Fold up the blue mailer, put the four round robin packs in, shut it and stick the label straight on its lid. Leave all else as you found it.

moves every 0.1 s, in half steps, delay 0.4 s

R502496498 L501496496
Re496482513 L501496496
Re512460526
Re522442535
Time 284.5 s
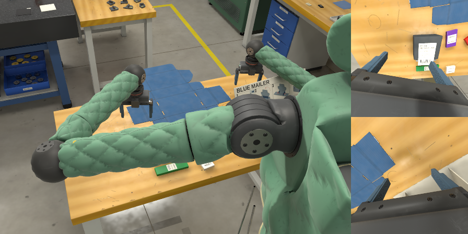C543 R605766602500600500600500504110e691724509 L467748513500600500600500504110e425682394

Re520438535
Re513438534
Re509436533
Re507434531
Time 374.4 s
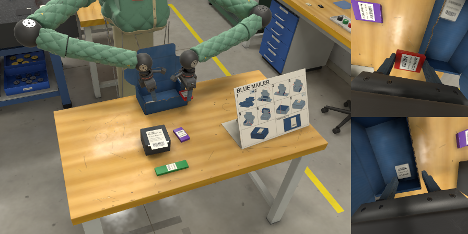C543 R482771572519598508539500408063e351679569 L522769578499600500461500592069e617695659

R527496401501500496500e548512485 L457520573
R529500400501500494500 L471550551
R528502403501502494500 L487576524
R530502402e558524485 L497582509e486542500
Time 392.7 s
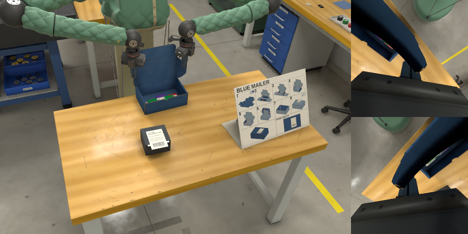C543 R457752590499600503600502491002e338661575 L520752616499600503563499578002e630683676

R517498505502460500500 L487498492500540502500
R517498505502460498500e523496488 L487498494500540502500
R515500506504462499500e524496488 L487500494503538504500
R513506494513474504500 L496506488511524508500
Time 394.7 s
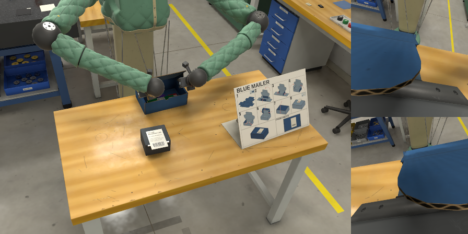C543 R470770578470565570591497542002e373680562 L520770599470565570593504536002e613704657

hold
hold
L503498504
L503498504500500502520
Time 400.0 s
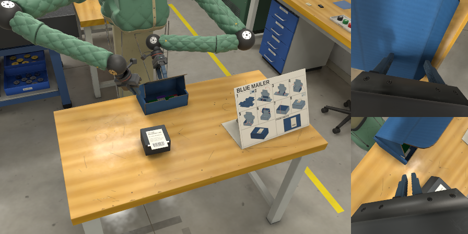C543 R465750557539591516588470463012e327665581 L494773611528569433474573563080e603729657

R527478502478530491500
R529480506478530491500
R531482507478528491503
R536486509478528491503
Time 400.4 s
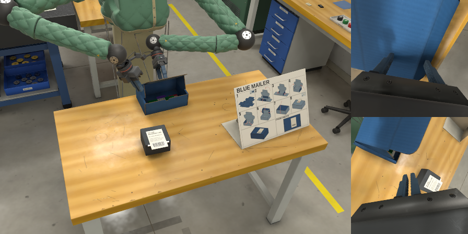C543 R469745556545589497577459451008e325661582 L494773611528569433474573563080e603728658

R538490510478530491503
R541492514478530491495
R543494516478530491489e565524464
R545496517478530491500
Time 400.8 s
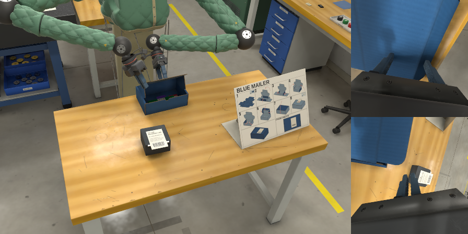C543 R476741557548583472563446444010e329662580 L494773611528569433474573563080e603728658

R543496518478530491500
R543496520478530491500
R543498520478528491500
R539496518481526493500
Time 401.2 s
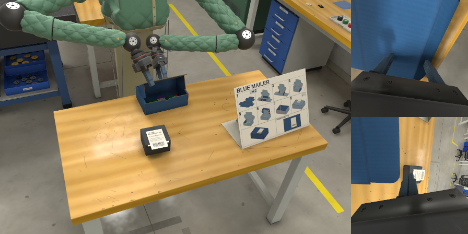C543 R484741559544574450546433441000e341667573 L494773611528569433474573563080e603729657

R531494516485520494500
R516496512491512495500e543512487
hold
hold
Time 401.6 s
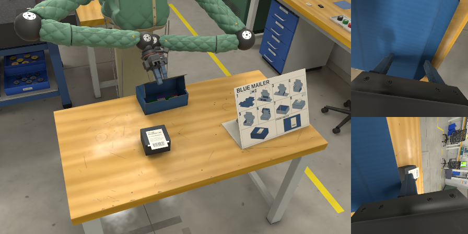C543 R493740563536562431528422444000e360675566 L494773611528569433474573563080e603729657

hold
R502498502
hold
hold
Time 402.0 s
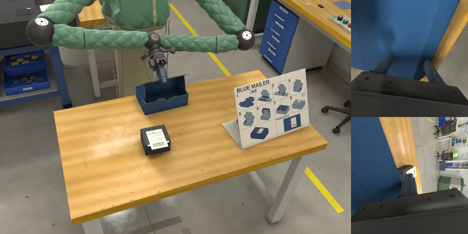C543 R496740564532558425522418447000e365676564 L494773611528569433474573563080e603729657

hold
hold
R499508508 L504502497
R498520510 L503502495504500501500
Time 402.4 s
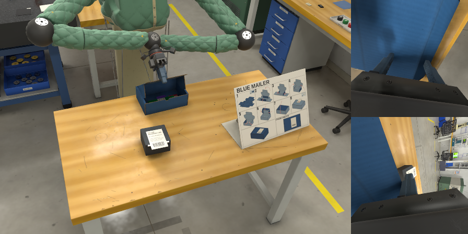C543 R496740564532558425522418447000e365676564 L494773611528569433474573563080e603729657

R499524504
R503524495500500502500
R505530493503500504500
R505534495507500503500
R504538497513500506500e510510498
R502544502517500507500e508504497
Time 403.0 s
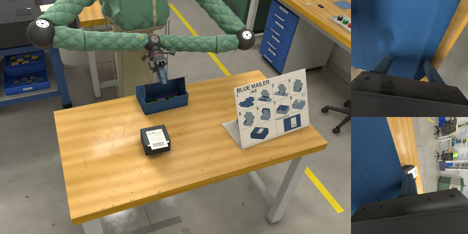C543 R496744564532558425522418447000e365679564 L494773611528570434473572564080e603729657

R499548508522498509500
R496552515526498512500
R493550523530498514500
R494546527532500513500
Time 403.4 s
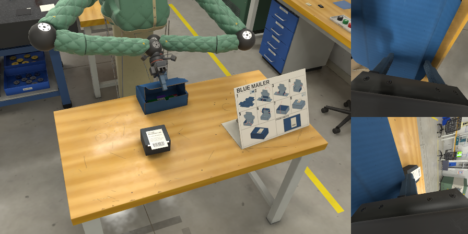C543 R497752562530563428524422442000e367681564 L494773611528570435473571565081e603728657

R492540529534500513500
R493534531535498515500e510496497
R491530532537498515500
R489526534537500515500
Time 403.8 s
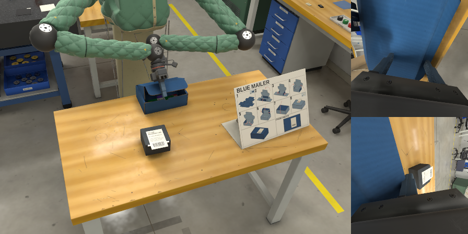C543 R496762563524577442530437429000e368683564 L494773611527571435473571566081e603729658

R489522534535500515500
R489518532534500513500
R489514532534500513500 L503500495502498502500
R490512530535500515500 L503502495505498503500
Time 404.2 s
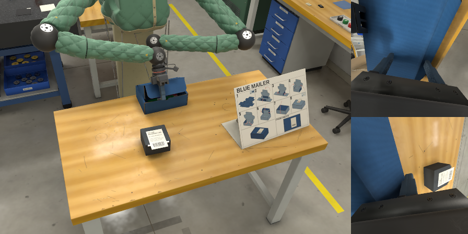C543 R494770568515592463536460415000e369682563 L494773611527570435473571565081e603728658

R493506523535500515500e519502495 L505502495509500505500
R495500519537500515500 L506504497515500506500
R496498515537500515500 L505506495517500507500
R500498510534500513500 L504510497519500507500e514492510
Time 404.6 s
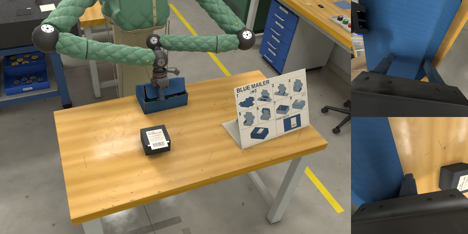C543 R492774575503599490539490408000e370683563 L494773611527572436472570566080e603728658

R501498506528500512500 L503510495522500509500
R500494502522500509500 L503512495524500509500
R502494498511500504500 L504510497524500509500
R505492493 L504510497524500509500
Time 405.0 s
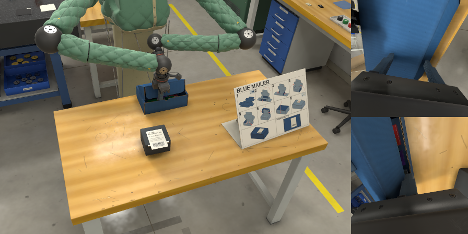C543 R491776577493598516538517409000e374684562 L494773610523579444469561573080e605727659

R508488489493500497500 L503512495524500511500
R511484480487500494500 L505514495526500512500
R512476474480500491500 L505512495526498510500
R513468468474500490500 L504512497526498510500
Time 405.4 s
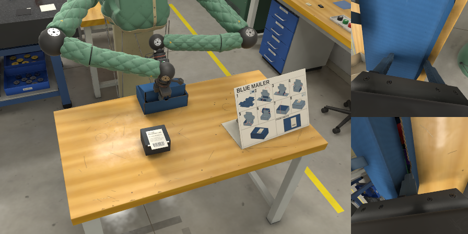C543 R491775576489596525537528411000e376686562 L495775609519587455467549581080e606727660

R513458468474500490500e496472499 L502508500522500509500
R512454470476500489510e494468499 L502506500519500507500
R504468473490506489506 L502504500515500506500e504496501
R496488474509512491500 L500502502509500505500
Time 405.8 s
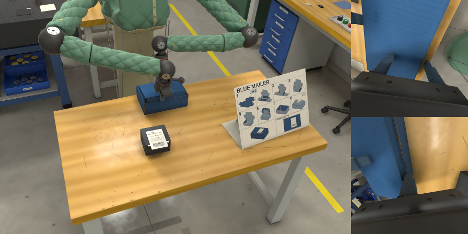C543 R493772571494599515538516409000e375682562 L495777608513595470463532587080e608727662

R491500467521518491500
R487504468524520488506 L500502502
R493500481515512492500
R497498494506504497500
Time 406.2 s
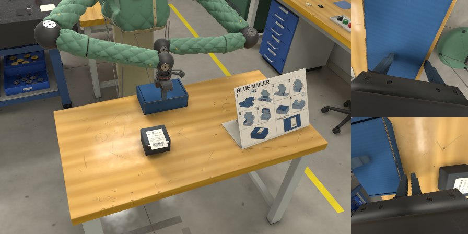C543 R495765565502600504536503407009e371678563 L495778608508598482462520590080e608727662

R503496504
hold
hold
hold
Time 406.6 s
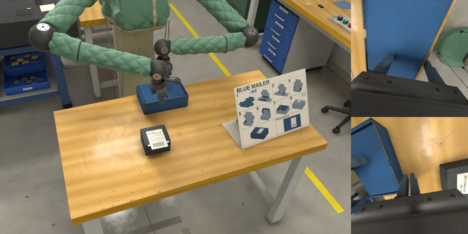C543 R493766559509598517527514405006e366682564 L495778608508598482462519590080e608727663

R496500486511510494504 L498468502504500501493
R489500469523518490508 L496438503507500503465
R486502460526522488500 L488428502509500505500
R488498459526524486510 L484436504513500506460
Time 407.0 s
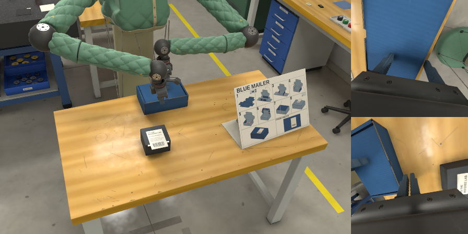C543 R493766559509598517527514405006e366682564 L495778608507598482462519590080e608727663

R488500463526522488500 L483442505515502506474
R488498463526522488503 L484446504515502506476
R490498461526522488500 L487454506513500506500
R490500461526522488503 L488462504511500504500
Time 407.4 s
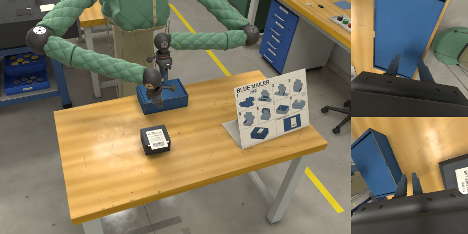C543 R490766550523591534512532406017e360688566 L493764608504599490461510592019e607722659

R490498461526522486500e499536506 L492476503
R490498459526522486500e501534506
R490498459526524488500e505536505
R490496461526522488504e509538505
